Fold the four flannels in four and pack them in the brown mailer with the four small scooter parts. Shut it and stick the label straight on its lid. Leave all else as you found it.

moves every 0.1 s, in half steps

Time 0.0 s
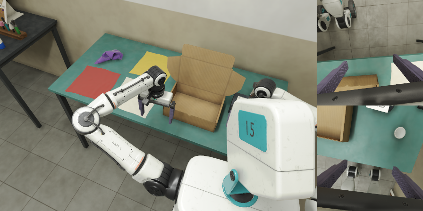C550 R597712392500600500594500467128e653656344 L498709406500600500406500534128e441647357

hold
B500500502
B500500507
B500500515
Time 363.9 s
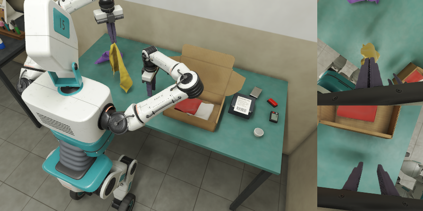C550 R490726462500600500466500406040e530647399 L441670499500600500590500543003e373632484

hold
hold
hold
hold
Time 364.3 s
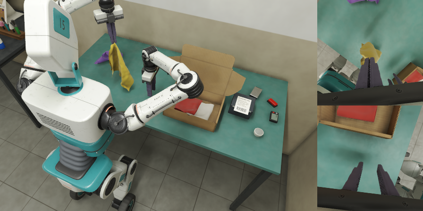C550 R490726462500600500466500406040e529647399 L441670499500600500590500543003e373632484

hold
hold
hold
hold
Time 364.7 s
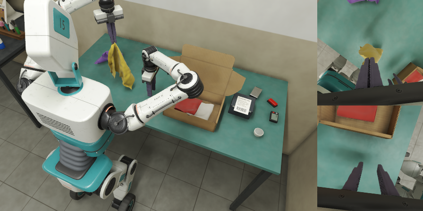C550 R490726462500600500466500406040e529647399 L441670499500600500590500543003e373632484

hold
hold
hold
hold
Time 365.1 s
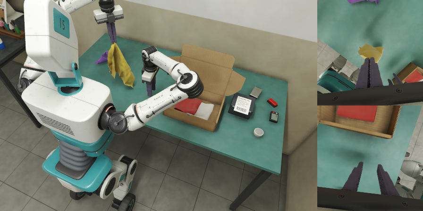C550 R490726462500600500466500406040e529647399 L441670499500600500590500543003e373632484

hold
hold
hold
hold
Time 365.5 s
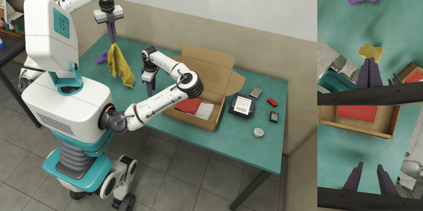C550 R490726462500600500466500406040e529647399 L441670499500600500590500543003e373632484

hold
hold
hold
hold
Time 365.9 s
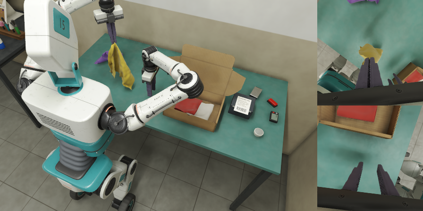C550 R490726462500600500466500406040e529647399 L441670499500600500590500543003e373632484

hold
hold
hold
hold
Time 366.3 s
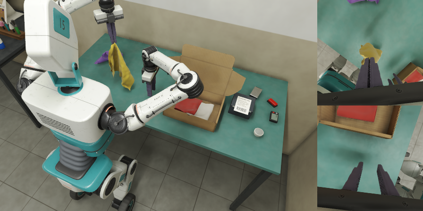C550 R490726462500600500466500406040e529647399 L441670499500600500590500543003e373632484

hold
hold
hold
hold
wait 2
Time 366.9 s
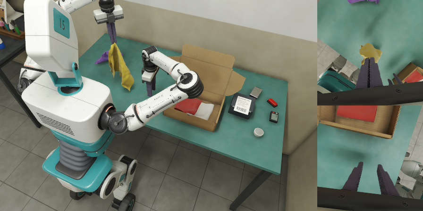C550 R490726462500600500466500406040e529647399 L441670499500600500590500543003e373632484

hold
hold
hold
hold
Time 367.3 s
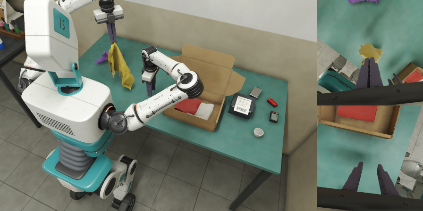C550 R490726462500600500466500406040e529647399 L441670499500600500590500543003e373632484

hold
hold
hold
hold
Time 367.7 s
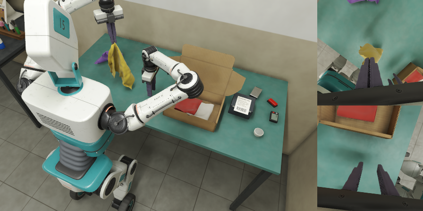C550 R490726462500600500466500406040e529647399 L441670499500600500590500543003e373632484

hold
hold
L491512504
L484524508
L478528513
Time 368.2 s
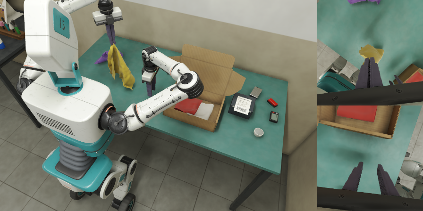C550 R490726462500600500466500406040e530647399 L439673500500600500590500543003e371633486

L476528513
L477528511
L477528511
L475528510
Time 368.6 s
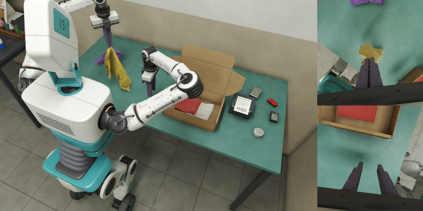C550 R490726462500600500466500406040e530647399 L433680503500600500590500543003e364636490

L474530512e469508511
L472532514e467508511
L470532513
L468532513
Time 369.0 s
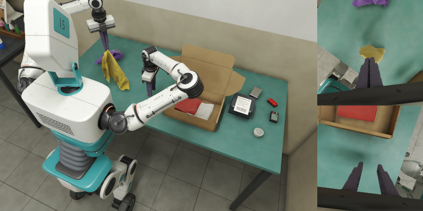C550 R490726462500600500466500406040e530647399 L427687506500600500590500543003e356638493

L468532515
L466532514
L464534514
R498500501 L463534516
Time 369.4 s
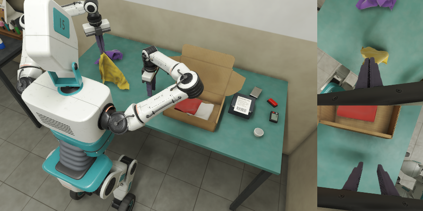C550 R490726462500600500466500406040e530647399 L420694509500600500590500543003e348642495

L466534514e464512504
R493500504 L466536514
R488500505 L466536514
R484502508 L466536514
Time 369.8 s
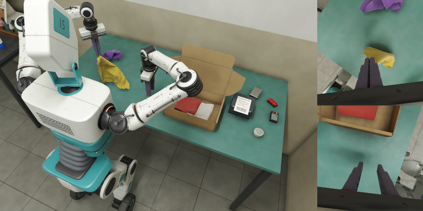C550 R488726463500600500466500406040e529646401 L412702512500600500590500543003e340646497

R481502510500500500497 L468536515
R477502511 L468538515
R474502514 L466540514
R472502516e481486526 L466538514
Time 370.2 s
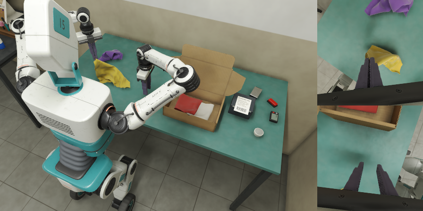C550 R483727466500600500466500406037e527645405 L405710515500600500590500543003e333651497

R468502515 L466540514
R465502516 L466540514
R462502520 L468540515e472516495
R460502521 L470538513
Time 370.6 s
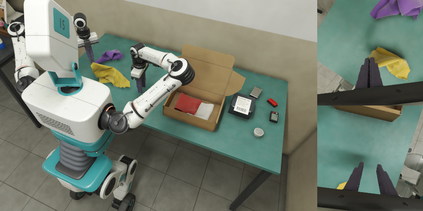C550 R475727470500600500466500406037e522642412 L398719518500600500590500543003e326656497

R460504521 L471534511
R458504521 L471536511
R456502522 L473534510
R453502524e466492537 L475532509
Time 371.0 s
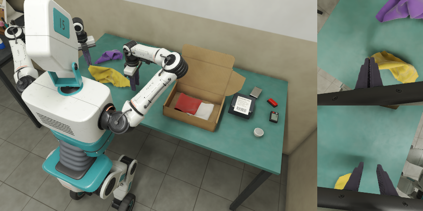C550 R466728474500600500466500406037e516642420 L391727521500600500590500543003e321660496

R453504524e464492537 L477530509
R451504525e464496537 L477528509
R453504524e467500533 L480526507
R472502514e479500520 L489516504
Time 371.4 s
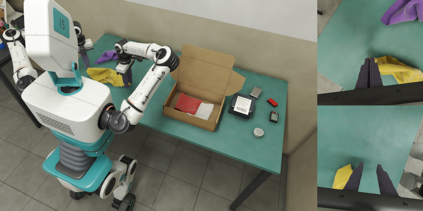C550 R456729479501600500466500406037e508641429 L387733522500600500590500543003e317663495

R491500504
hold
hold
hold
hold
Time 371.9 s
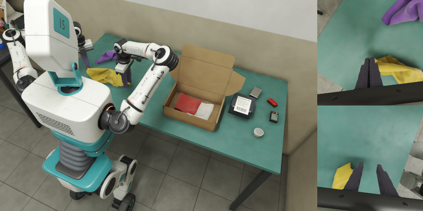C550 R455729480500600500466500406037e507640429 L387733522500600500590500543003e317664495

R497500503502500509500 L509478496500494500500
R494500507505500515500 L520458493500488500500
R494500507506500518500 L526450488500484502500
R492498506508500518503 L524450487500484502500
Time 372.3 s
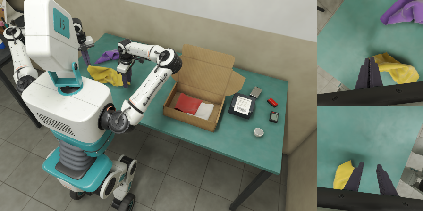C550 R454729481491600503466500406037e511643427 L390726521500600500587500550003e320660496

R490498508508500518500 L523450489500486500500e519470498
R490498506506500518500 L523452489500486500500
R492498506506500518500 L523452489500484500500
R492498508506500518500 L523454489500484500500
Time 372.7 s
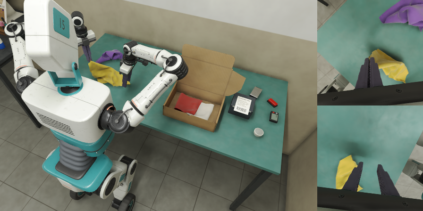C550 R452728482478597508466500406040e518647423 L395715518500600500581500559003e324654496

R492496508506500518500 L524454487500484500500
R492496506506500518503 L521454489500484500500
R492498506508500518500 L524452487500482500500
R492498506508500518500 L524454487500482500500e522470493
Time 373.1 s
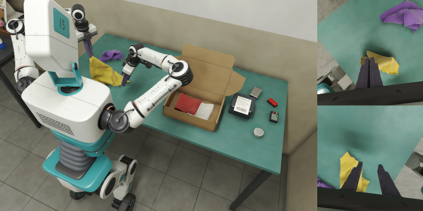C550 R450728484465593513466500406043e523652420 L400704516500600500572500569003e329649495

R492498506506500518500 L522454487500484500500e523468491
R490496506506500518500 L522456487500484500500e523472491
R490496506506500518500 L524456487500482500500
R492496506506500518503 L522454487500482500500
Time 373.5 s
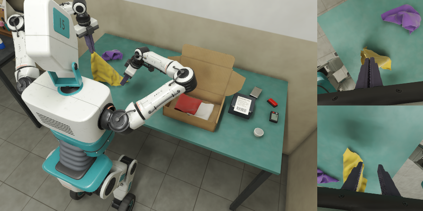C550 R449727485453586517466500406043e528658416 L405695513500600500563500578003e335643494

R492496508506500518500 L522454487498482500500
R492496506506500518504 L522456487500484500500
R494496507507500520500 L522456485500484500500
R494496507508498518500 L522456485500482500500e526472486
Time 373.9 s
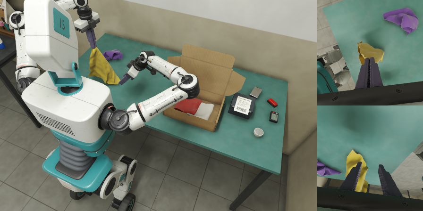C550 R447726487441578521466500406047e532665413 L410685510500600500552500585003e340638492

R492496506506500518500 L522456485500482500500e527472484
R492494506506500518503 L522458485500484500500e527474484
R493496504506500518500 L522458485500484500500
R494496507506500518500 L520460486500484500500
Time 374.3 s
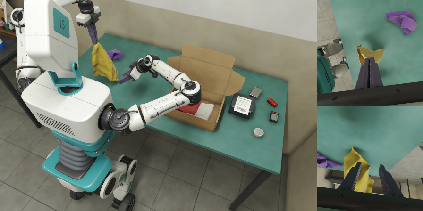C550 R446725488431568524467500406050e534671410 L415675506500600500541500591003e347632488

R495496505504500511500 L513474491500490500500
R500498502
hold
hold
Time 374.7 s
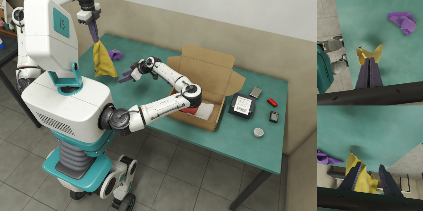C550 R445725489428564526467500406050e535673409 L417672505500600500537500593003e349631487

hold
hold
hold
hold
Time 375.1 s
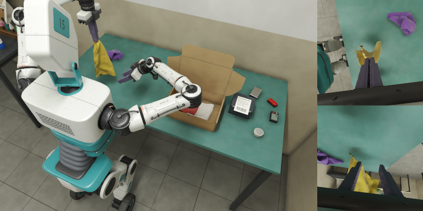C550 R445725489428564526467500406050e535673409 L417672505500600500537500593003e349631487

hold
hold
hold
hold
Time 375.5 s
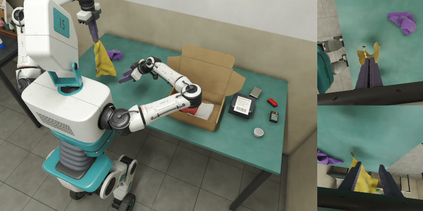C550 R445725489428564526467500406050e535673409 L417672505500600500537500593003e349631487

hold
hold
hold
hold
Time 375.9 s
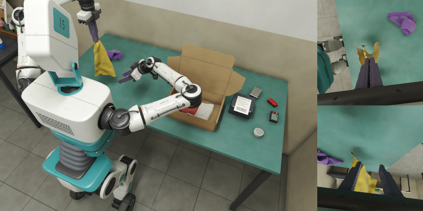C550 R445725489428564526467500406050e535673409 L417672505500600500537500593003e349631487

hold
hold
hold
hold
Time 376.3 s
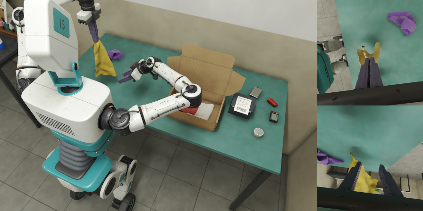C550 R445725489428564525467500406050e535673409 L417672505500600500537500593003e349631487

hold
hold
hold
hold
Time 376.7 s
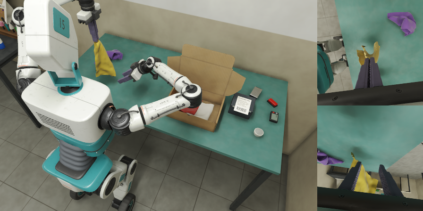C550 R445725489428564525467500406050e535673409 L417672505500600500537500593003e349631487

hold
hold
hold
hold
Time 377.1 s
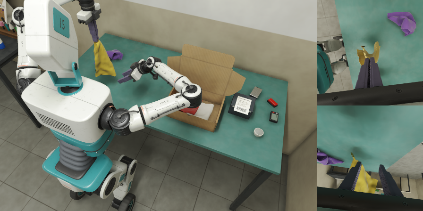C550 R445725489428564525467500406050e535673409 L417672505500600500537500593003e349631487

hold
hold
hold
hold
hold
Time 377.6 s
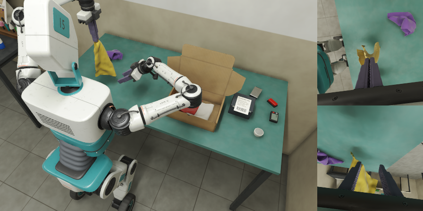C550 R445725489428564526467500406050e535673409 L417672505500600500537500593003e349631487

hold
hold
L500500500500496500500
L500500500500482500500
L500500498500470500500
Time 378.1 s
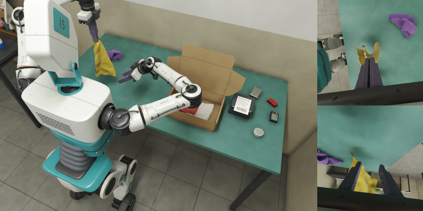C550 R445725489428564525467500406050e535673409 L417672505500600500529500596003e349631487

L500500498500464500500
L499500498500462500500e496490489
L499500498500462500500
L499500498500464500500
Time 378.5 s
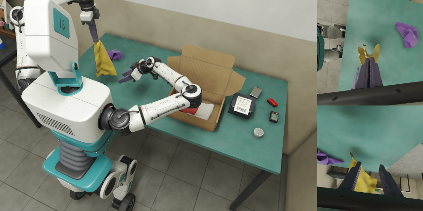C550 R445725489428564525467500406050e535674409 L416672505500600500501500600003e348629485

L500500498500464500500
L499500498500462500500
L499500498500462500500e496488489
L500498498500464498500
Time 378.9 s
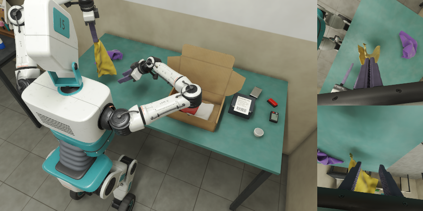C550 R445724489428564526467500406050e535673409 L416672504500600500473500596003e348627484

L500498498500464498500
L499500498500462500500
L499500498500462500500
L499500498500464500500
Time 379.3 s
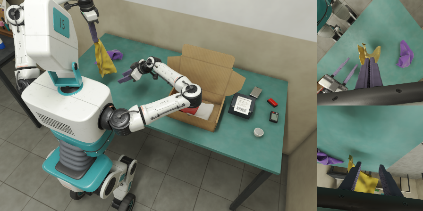C550 R445725489428564525467500406050e535673409 L416672504500600501447500585003e347626482

L499500498498464500500e501490488
L500500498498462500500
L500500498500462500500
L499500498500464500500
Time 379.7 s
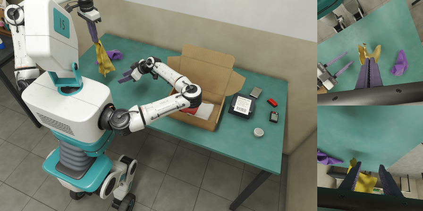C550 R445725489428564525467500406050e535674409 L416672503500600500425500566003e347624480

L499500498500464500500
L499500498500464500500e501488488
L499500498500462500500
L500500498500462500500
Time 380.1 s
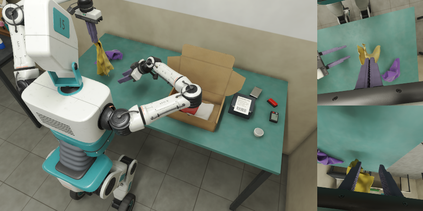C550 R445724489428564526467500406050e535673409 L416672503500600500410500543003e347622477

L500500498500464500500
L500498498500464500500
L499500498500462500500e500502502
L499500498500462500500
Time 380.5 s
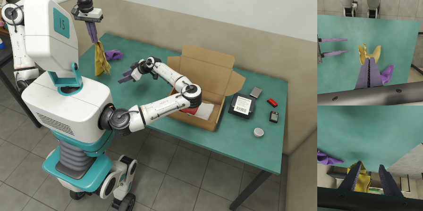C550 R445725489428564526467500406050e535673409 L416672502500600500401500516003e347621476

L498500500500464500500
L499500498500464500500e500500500
L499500498500462500500e499504506
L498500500500466500500
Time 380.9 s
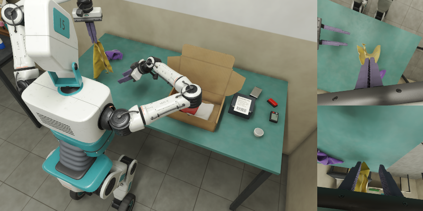C550 R445725489428564525467500406050e535674409 L415672502500600500401500488003e347621477

L500500498500480500500
L500500498500492500500
hold
hold
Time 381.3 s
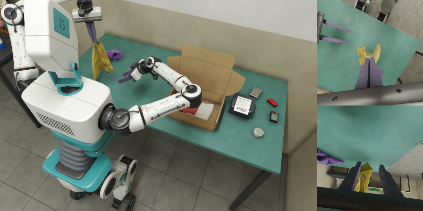C550 R445725489428564526467500406050e535673409 L415672502500600500402500482003e347621476

hold
hold
hold
hold
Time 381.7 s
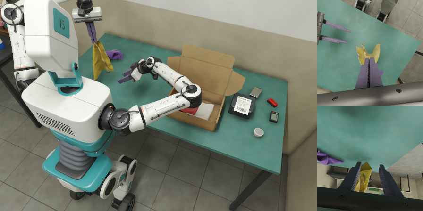C550 R445725489428564525467500406050e535674409 L415672502500600500402500482003e346621476

hold
hold
hold
hold
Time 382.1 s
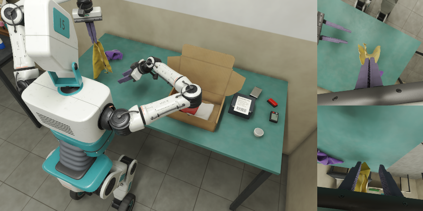C550 R445725489428564525467500406050e535674409 L415672502500600500402500482003e346621476

hold
hold
hold
hold
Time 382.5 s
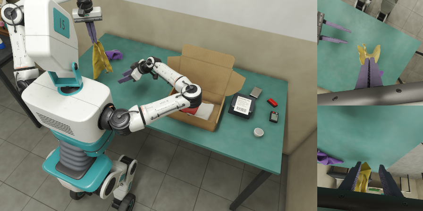C550 R445725489428564526467500406050e535673409 L415672502500600500402500482003e346621476

hold
hold
hold
hold
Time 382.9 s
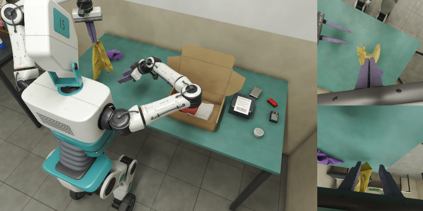C550 R445725489428564526467500406050e535673409 L415672502500600500402500482003e346621476

hold
R495484513502500507496
R488468526505500514492e498506508
R486464532506500516500e494506515
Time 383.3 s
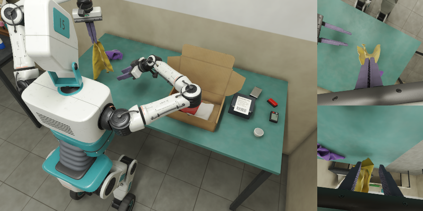C550 R443720492424559527467500406050e535674410 L415672502500600500402500482003e346621476

R485466529506500516488
R484472525506500518500
R482476523506500518496
R481482520506500516500
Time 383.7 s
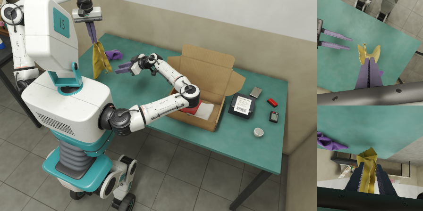C550 R440714498417548529467500406034e534678413 L415672502500600500402500482003e346621476

R480488516507500514500
R477496511504500509500
R477504509
R475510510
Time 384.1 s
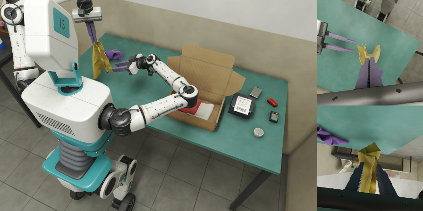C550 R435714500415543530467500406034e533682416 L415672502500600500402500482003e346621476

R473514510
R473516510
R475516509
R482512506
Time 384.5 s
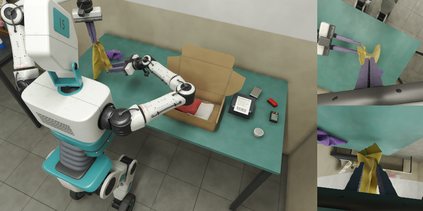C550 R429717502415543530467500406034e530683420 L415672502500600500402500482003e346621476

R489508504
hold
hold
R500500500500500502491
